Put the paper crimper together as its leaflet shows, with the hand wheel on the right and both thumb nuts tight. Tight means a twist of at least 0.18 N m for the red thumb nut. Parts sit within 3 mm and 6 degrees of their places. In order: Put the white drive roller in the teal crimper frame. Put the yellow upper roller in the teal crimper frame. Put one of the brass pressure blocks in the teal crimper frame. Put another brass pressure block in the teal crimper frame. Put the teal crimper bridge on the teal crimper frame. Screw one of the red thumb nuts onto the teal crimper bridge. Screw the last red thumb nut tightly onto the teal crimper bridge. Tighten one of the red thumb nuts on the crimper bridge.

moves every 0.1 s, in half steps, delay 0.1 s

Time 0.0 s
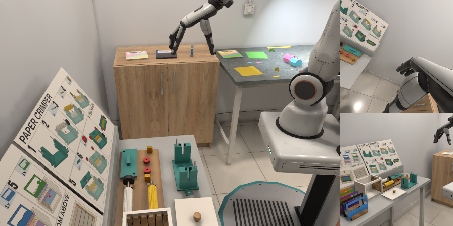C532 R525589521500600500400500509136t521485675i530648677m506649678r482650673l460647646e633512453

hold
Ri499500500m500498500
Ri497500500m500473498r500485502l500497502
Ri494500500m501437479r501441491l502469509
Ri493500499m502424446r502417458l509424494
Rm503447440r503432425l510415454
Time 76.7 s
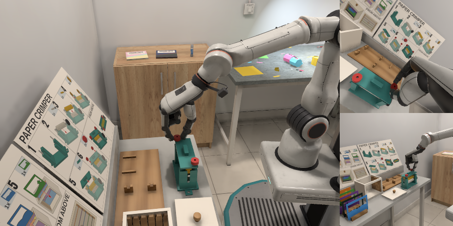C532 R505636436500600499401500489009t522545676i523586678m509564589r485561579l469559572e638553464

hold
Rt501509498i501490497
Rt500503499i500497499
R502498501500498500500t500499500i500501500l500500501
R511498502t500499500i500501500l500500501
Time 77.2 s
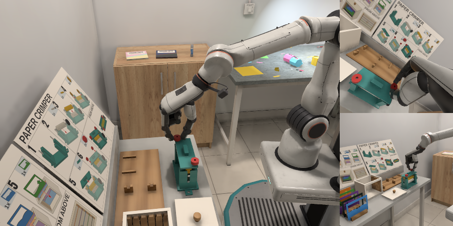C532 R505636436500600499401500490009t522545676i522586678m509564589r485561579l469559572e638553464

R519496504503502499500t500498500i500502500l501500500
R526496503t500497500l501500500
R531498506t500494500i500502499m500499502r500499502l501499501
R532500516t500489501i500505498m500501505l500500504
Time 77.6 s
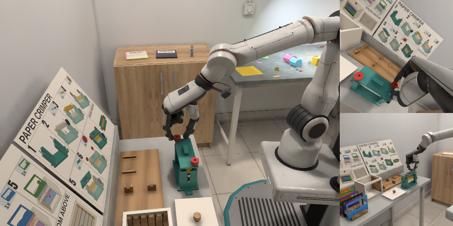C532 R507636436500600501401500490015t522543676i522595679m509564589r485561579l469559573e641553465

R531502527i501500497m500499508r500497508l501498507
R528502531m499500508r500498506l501499504
R524498523i501489498m499499508l501498507
R524498510i501488498m500499507r500500503l501498504
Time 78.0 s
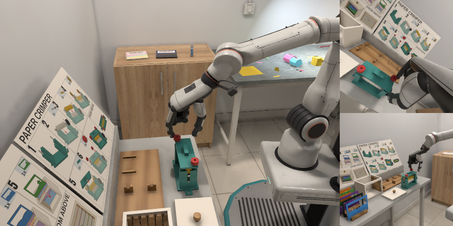C532 R513636441499600501401499490034t522532677i521611678m509563597r485558586l469557579e647554465

R523498497i501490499m500500503l501498504
R515500486m500500503r500500503l501500502
R504500477m500500502r500500503
R497498473i500501501r500500503
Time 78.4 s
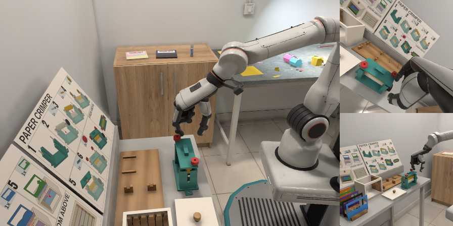C532 R518636441500600501401500490027t522531677i522597676m509563603r486557590l470555584e651554466

R493500468i500505502r500500503
R488502472i499509503m500500501
R484502477i499512503
R480502483i498515503
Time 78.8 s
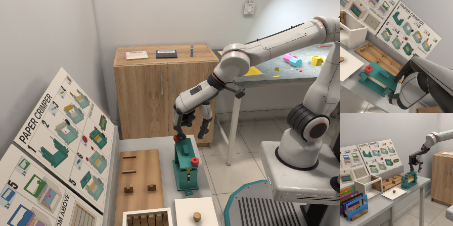C532 R517635435500600501400500490024t522531677i523591676m509562605r486557593l470556584e649554467

R477502491i498518503
R481502505i498518502
R487502518i498513500
R494500526
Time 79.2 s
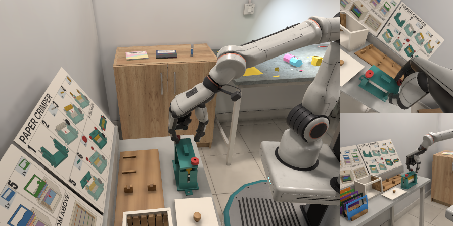C532 R513636432500600501401500489030t522531677i522603679m509562605r486557594l470556584e644553466

R496500530i498502500
R504498533i499496500
R511498532i499492500
R517498531i500489499
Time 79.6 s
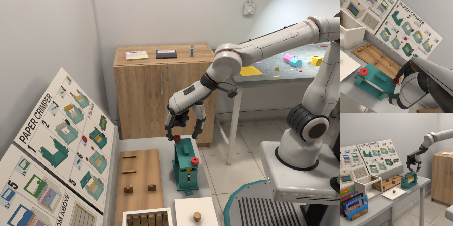C532 R512636437500600501401500489036t522531677i520614679m509562605r486557594l470556584e645553465

R518500524i501486499
R521500512i502486499
R522500499i502489499
R515498486t499500500i501493499
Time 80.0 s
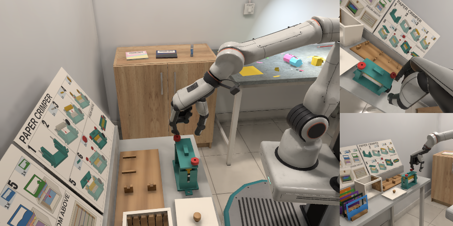C532 R516636442500600500401500490030t522531677i521603678m509562605r486557594l470556584e649554466

R504500477
R497498473i500500499
R494500471i500504501
R488502472i500508502
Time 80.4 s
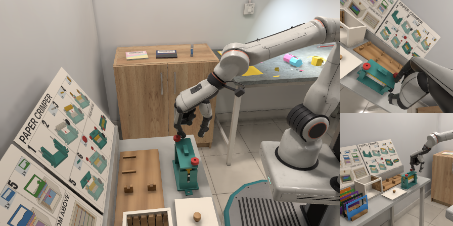C532 R518636439500600501400500490025t521531677i522593677m509562605r486557594l470556584e650554467

R484502477i499510502
R480502483i499513502
R479502492i498516503
R482502508i498517503
